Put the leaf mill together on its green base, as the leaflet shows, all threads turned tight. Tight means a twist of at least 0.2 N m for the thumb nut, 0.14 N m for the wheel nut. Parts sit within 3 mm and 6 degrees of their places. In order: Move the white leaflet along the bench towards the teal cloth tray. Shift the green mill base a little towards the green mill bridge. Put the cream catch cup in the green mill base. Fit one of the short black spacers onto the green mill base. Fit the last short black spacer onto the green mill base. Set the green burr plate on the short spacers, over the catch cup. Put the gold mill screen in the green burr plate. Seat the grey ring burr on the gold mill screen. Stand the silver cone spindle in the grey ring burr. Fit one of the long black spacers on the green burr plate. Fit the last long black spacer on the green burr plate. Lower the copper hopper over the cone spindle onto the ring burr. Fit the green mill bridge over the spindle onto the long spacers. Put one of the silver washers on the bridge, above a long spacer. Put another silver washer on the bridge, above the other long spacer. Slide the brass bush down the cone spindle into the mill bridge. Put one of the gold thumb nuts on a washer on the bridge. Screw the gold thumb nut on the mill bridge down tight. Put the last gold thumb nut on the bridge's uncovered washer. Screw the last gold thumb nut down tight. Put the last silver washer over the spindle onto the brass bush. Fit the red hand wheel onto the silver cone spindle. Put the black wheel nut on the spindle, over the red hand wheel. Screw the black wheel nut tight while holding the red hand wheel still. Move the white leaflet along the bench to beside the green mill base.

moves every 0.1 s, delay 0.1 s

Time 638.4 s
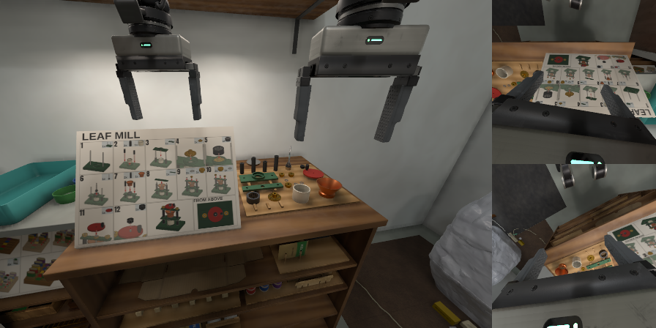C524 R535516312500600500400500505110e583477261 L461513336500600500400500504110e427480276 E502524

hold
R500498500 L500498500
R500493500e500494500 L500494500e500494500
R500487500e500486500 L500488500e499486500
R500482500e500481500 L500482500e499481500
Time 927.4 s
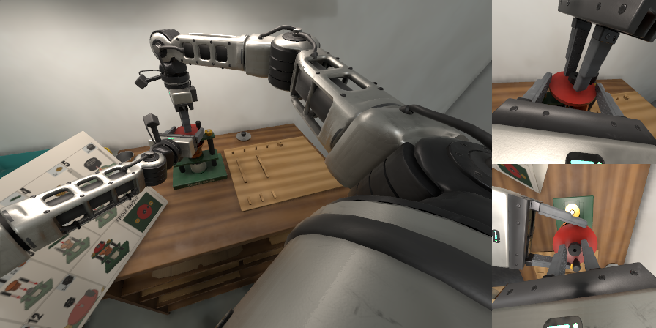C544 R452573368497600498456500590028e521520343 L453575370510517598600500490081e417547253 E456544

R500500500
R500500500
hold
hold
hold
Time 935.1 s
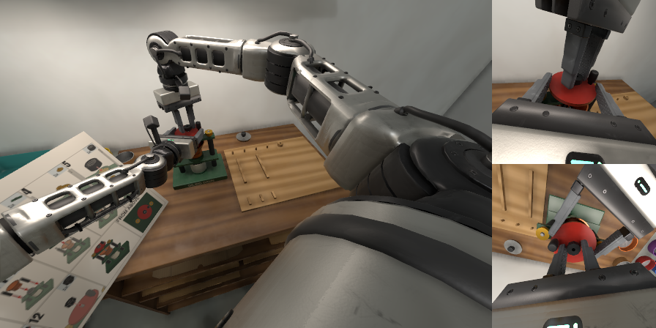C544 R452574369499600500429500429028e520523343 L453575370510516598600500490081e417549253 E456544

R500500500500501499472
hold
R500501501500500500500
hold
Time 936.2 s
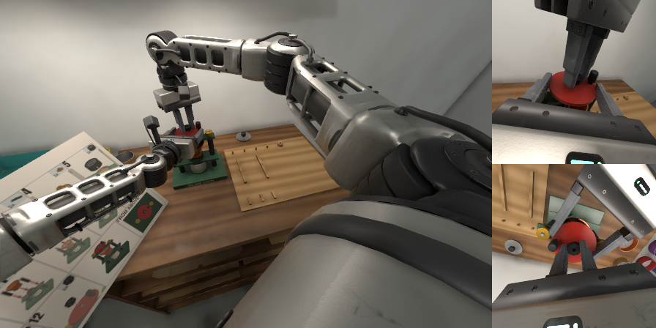C544 R452574369500600500429500429022e519522343 L452575370510516598600500490081e417549253 E456544

R499502501500522500500
R499502501500544500500
R500502501500551501500e502495500
R500502501500552501500
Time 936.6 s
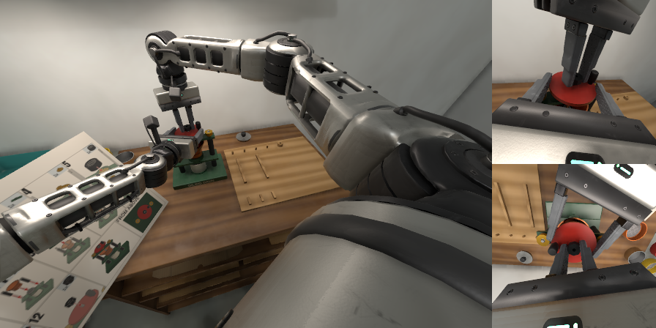C544 R452574369500600500410500456022e519522343 L452575370510516598600500490081e417549253 E456544

R500502501500552500500
R499502501500552500500
R500502501500552500500
R500502501500552500500
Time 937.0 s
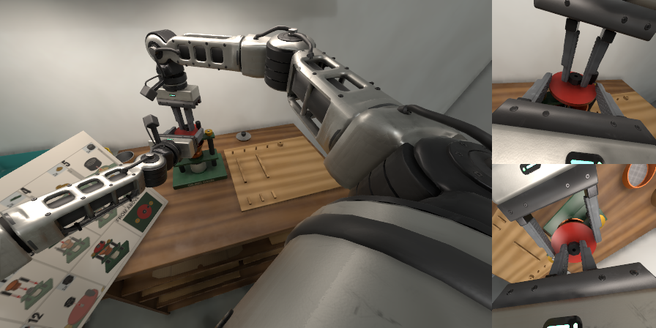C544 R452573369500600500405500532022e519520343 L453575370510516598600500490081e417548253 E456544

R500502501500552500500
R500502501500552500500
R500502500499552500500
R500502500499552500500
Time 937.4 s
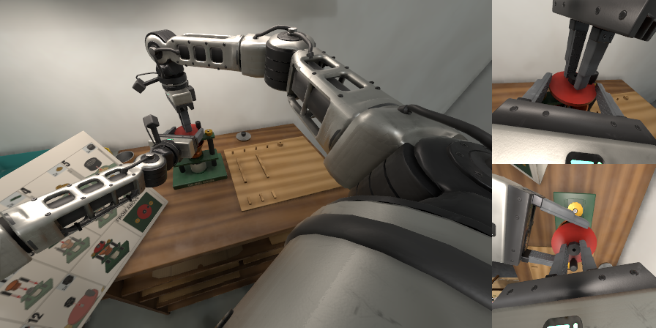C544 R452573369500600501456499590022e519520343 L453575370510516598600500490081e417548253 E456544

R500502500499552500500
R500502500499551500500
R500502500499551500500
R500502500499552500500e499497500
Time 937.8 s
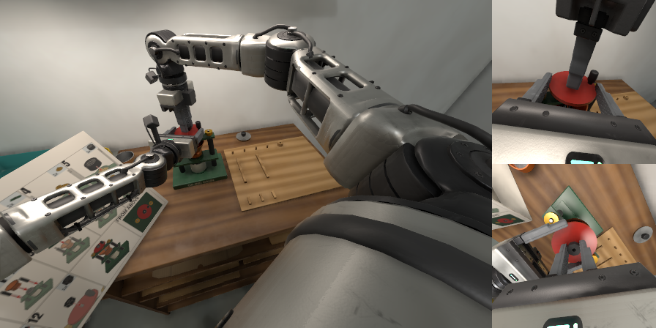C544 R452573369500600500532500595022e519520343 L453575370510516598600500490081e417548253 E456544

R500502500500552500500
R500502500500552500500
R500502500499552500500
R500502500499552501500
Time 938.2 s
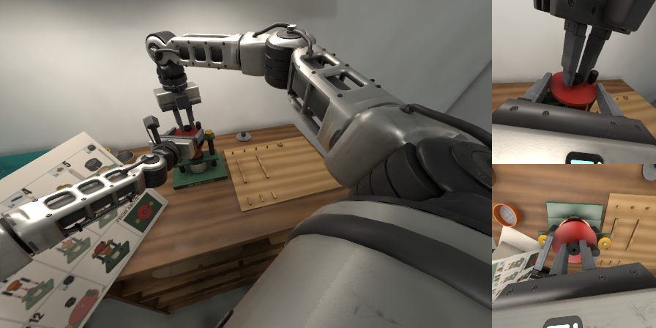C544 R452574369500600501590499544022e519519342 L453575370510516598600500490081e417549253 E456544

R499502500500551500500
R499502500500551500500e499496499
R499502500499552501500
R499502500499552501500
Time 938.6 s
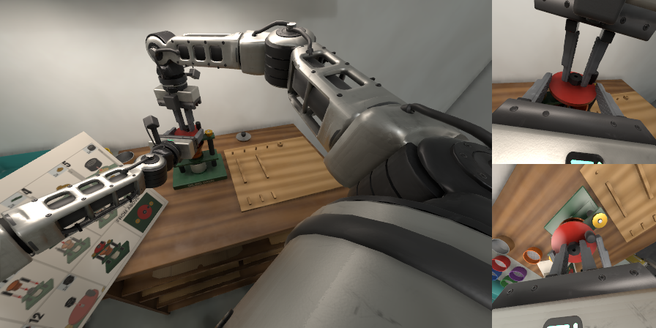C544 R452574369501600500595500468022e519518342 L453575370510516598600500490081e417549253 E456544

R499502500500551500500
R499502500500551500500
R499502500500551500500
R499502500499548500500
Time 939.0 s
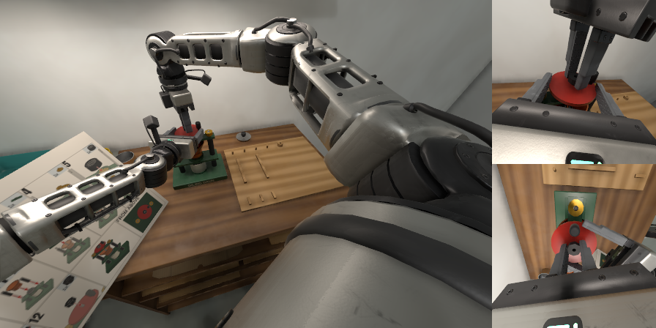C544 R452574369500600500544500410022e519517342 L452575370510516598600500490081e417549253 E456544

R499502500499530501500
hold
hold
R499502500499500500500
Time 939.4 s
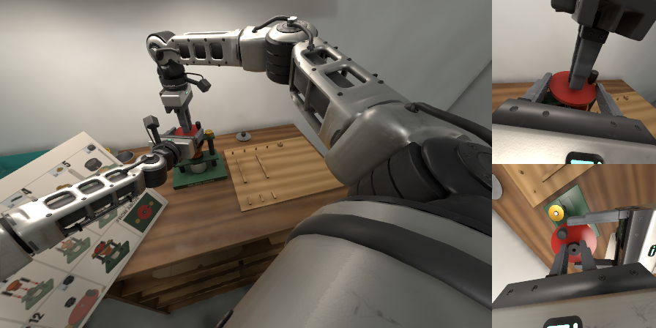C544 R452574369500600500500500400022e519517342 L452575370510516598600500490081e417549253 E456544

hold
hold
R499502500500499500510
R499502500500499500506
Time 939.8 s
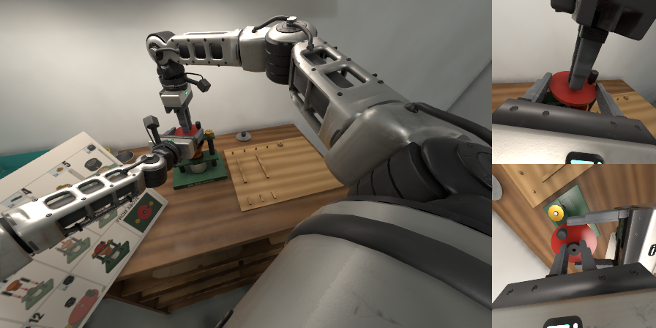C544 R452574369500600500499500400022e519517342 L452575370510516598600500490081e417549253 E456544

R500501500499496500500
R500501500499478500500
R500501501500459500500
R500500501500450500500e500500500
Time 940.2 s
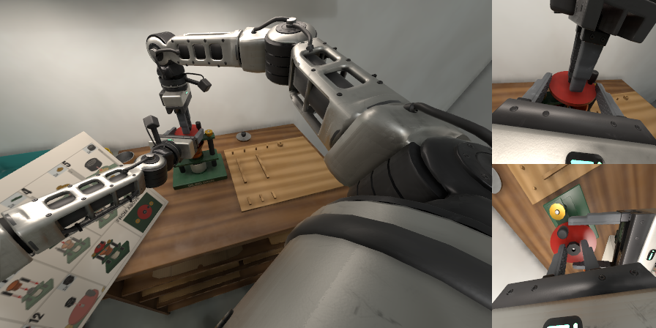C544 R452574368500600500514500401028e519517342 L453575370510516598600500490081e417549253 E456544

R500500501500449500500
R499500501500449500500
R500501500500448500500
R500501500500448500500
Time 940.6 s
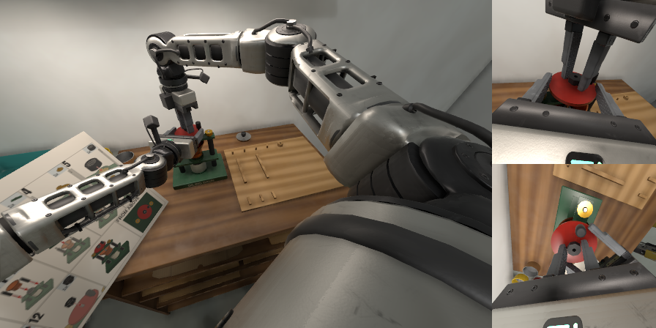C544 R452574369500600500584500446028e519518342 L453575370510516598600500490081e417549253 E456544

R500500501500449500500
R500500501500449500500
R500501500500448500500
R500501500500448500500
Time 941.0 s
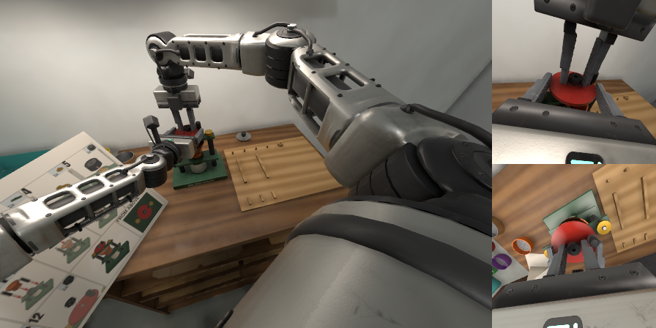C544 R452574369500600500599500512028e519519342 L453575370510516598600500490081e417549253 E456544

R500501501500449500500
R500500501500449500500e499499500
R500500501500449500500
R499500500500448500500
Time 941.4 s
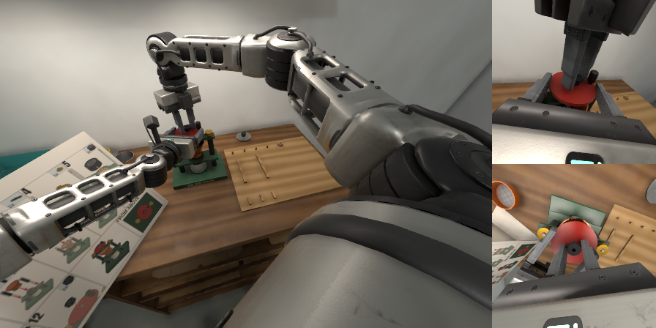C544 R452574369500600500562500579028e520520343 L453575370510516598600500490081e417549253 E456544

R500501500500448500500
R500501501500449500500
R500501501500449500500
R499501500500448500500
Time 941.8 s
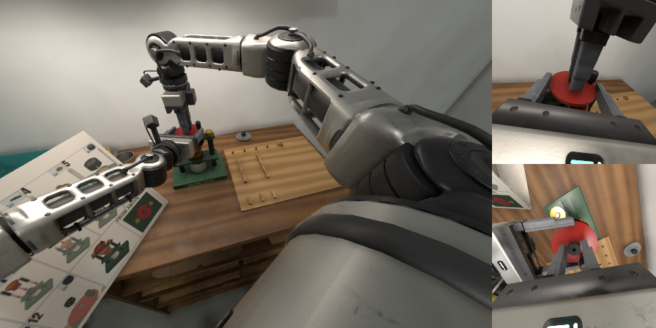C544 R452574369500600500488500599028e520520343 L453575370510516598600500490081e417548253 E456544

R500500500500448499500
R500500501500449499500
R499501501500449500500
R500501501500448500500e501498500
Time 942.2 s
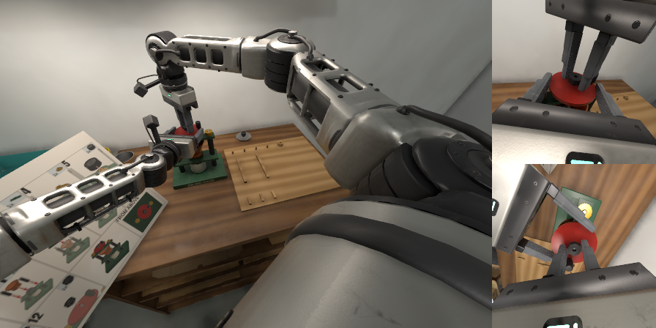C544 R452574369500600501421500562028e520521343 L453575370510516598600500490081e417548253 E456544

R500500501500448500500
R499500500500449500500
R500501500500449500500
R500500500500448500500
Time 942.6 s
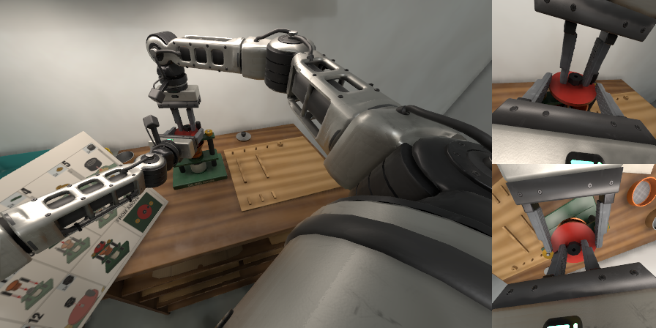C544 R452574369500600501401500488028e520521343 L453575370510516598600500490081e417549253 E456544

R500500501500452499500
R500501501500470499500
hold
R500501500
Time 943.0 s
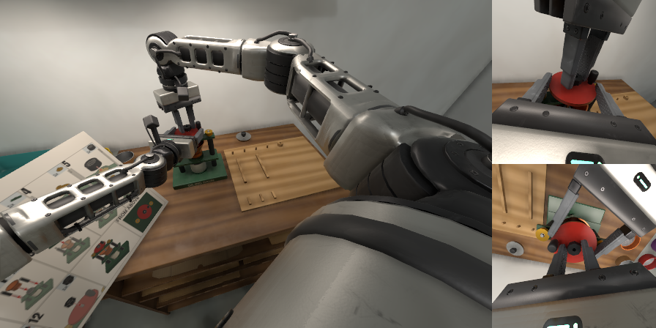C544 R452574369500600501428500430028e520522343 L453575370510516598600500490081e417549253 E456544

R500501500500500500472
hold
hold
hold
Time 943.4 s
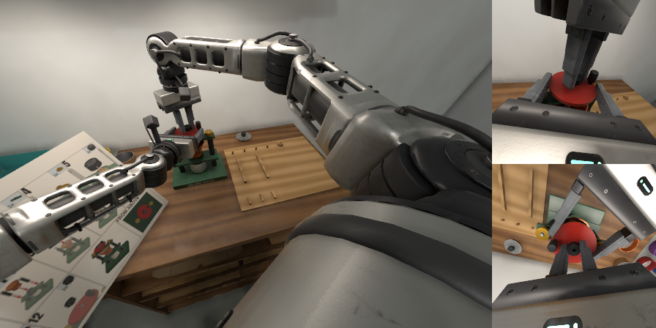C544 R452574369500600501429500429022e520522343 L453575370510516598600500490081e417549253 E456544

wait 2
R499501501499522500500
R499501501499544500500
R500501500500551500500
R500501500500551500500
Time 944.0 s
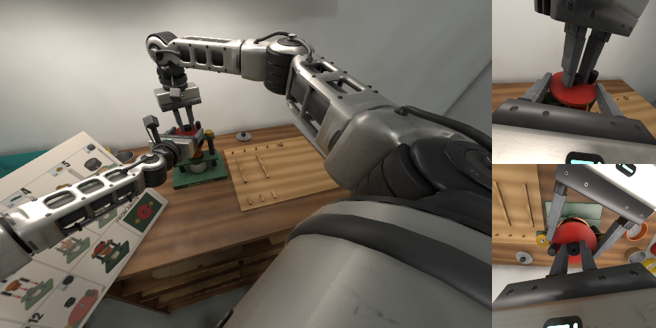C544 R452574369500600500410500456022e519522343 L452575370510516598600500490081e417549253 E456544

R500501500500552501500e501495500
R500501500499552501500
R499501500499551500500
R499501500499552500500
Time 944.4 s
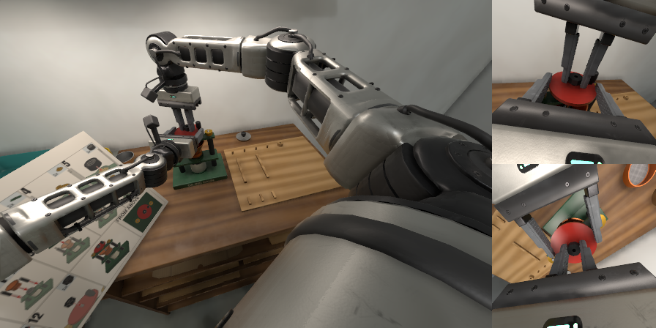C544 R452574369500600501409500541022e519521343 L453575370510516598600500490081e417549253 E456544

R500501500500552500500
R500501500500551501500
R500501500499551501500
R499501500499552500500
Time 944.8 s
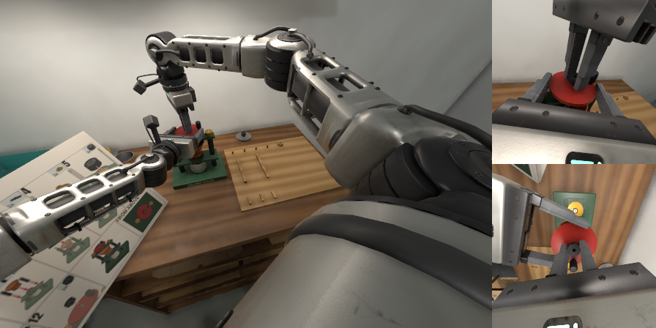C544 R452574369500600501455499590022e520520343 L453575370510516598600500490081e417548253 E456544

R499501500499552500500
R500501500499551500500
R500501500499551501500
R500501500499552501500
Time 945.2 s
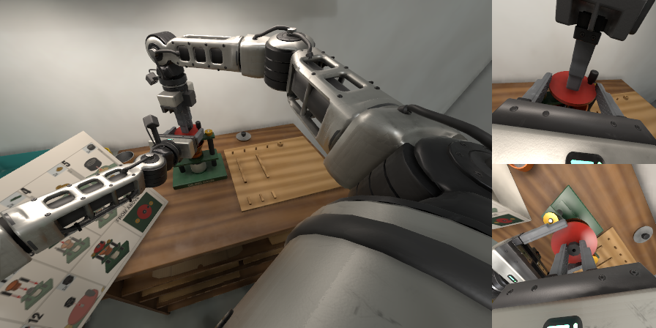C544 R452574369501600501532499595022e519520342 L453575370510516598600500490081e417548253 E456544

R499501500499552500500e499496499
R499501500499552500500
R499501500500551500500
R499501500500551501500
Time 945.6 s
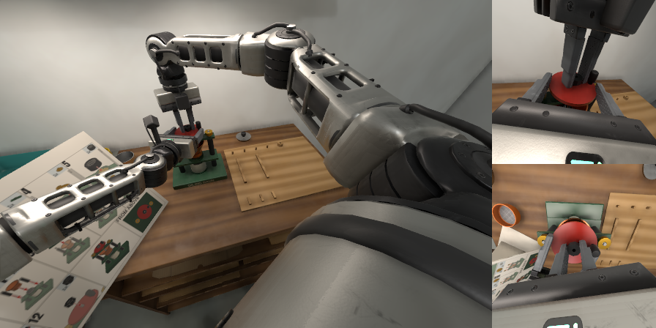C544 R452574369501600500590499544022e519519342 L453575370510516598600500490081e417549253 E456544

R499501500500552501500
R499501500500552501500
R499501500500551501500
R499501500499551501500
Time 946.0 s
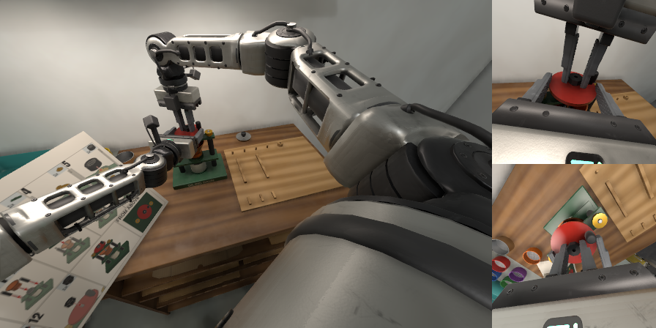C544 R452574369501600500595499468022e519518342 L453575370510516598600500490081e416549253 E456544

R499501501499552501500e500495499
R499501501500552501500
R499501500500551500500
R499501500500548500500
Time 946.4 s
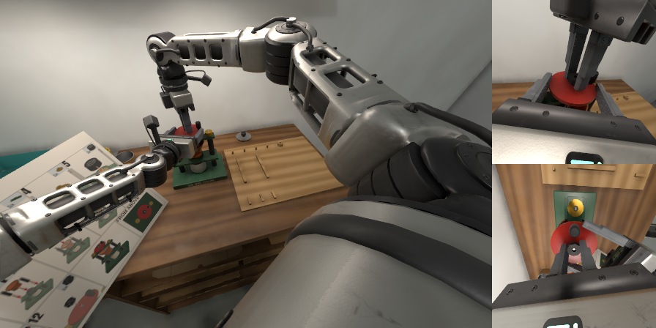C544 R452574369500600500544500410022e519517342 L453575370510516598600500490081e417549253 E456544

R499501500500530501500
R499501500500510501500
hold
R499501501499500500500
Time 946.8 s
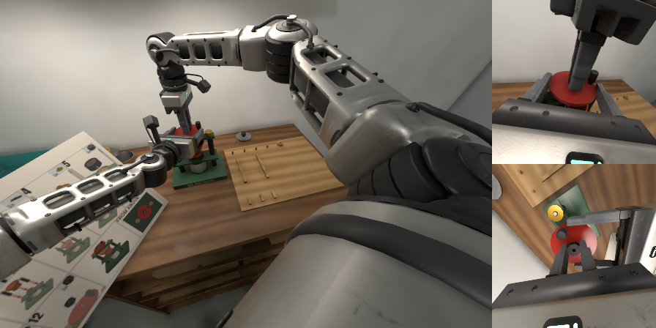C544 R452574369500600501500501400022e519516342 L452575370510516598600500490081e416549253 E456544

hold
hold
R500501500500500501510
R500501500500500501506
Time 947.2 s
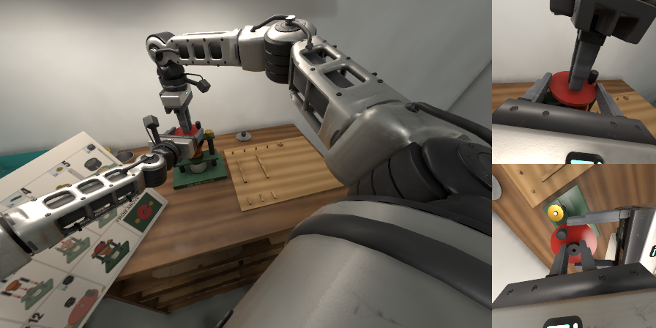C544 R452574369500600500500500400022e519516342 L452575370510516598600500490081e417549253 E456544

R500501501500496500500
R500500501500478500500
R500500501500459500500
R500501501500451500500
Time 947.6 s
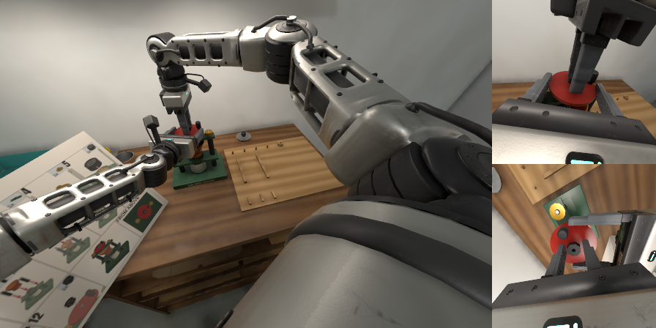C544 R452574369500600500523500403031e520517342 L453575370510516598600500490081e417549253 E456544

R500501501500449500500
R500501500500448500500
R500501500500449500500
R500500501500449500500
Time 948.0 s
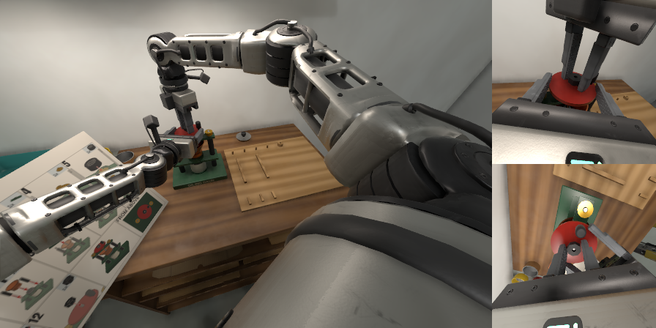C544 R452575369500600500579500439028e520518342 L453575370510516598600500490081e417549253 E456544

R500500501500448500500
R500501501500448500500
R499501501500449500500e500499499
R500500501500449500500
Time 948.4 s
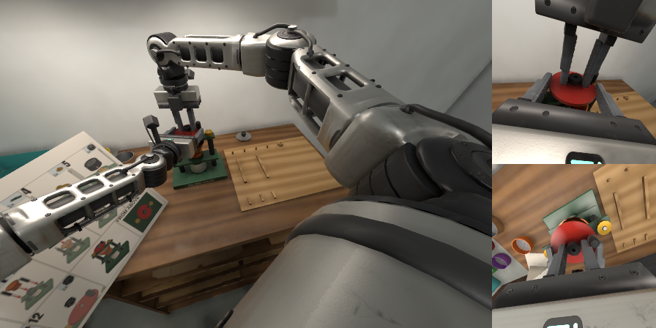C544 R452575369500600500599500513028e520520343 L453575370510516598600500490081e417549253 E456544

R499500500500448500500
R500501500500448500500
R500501500500449500500
R500500501500449500500
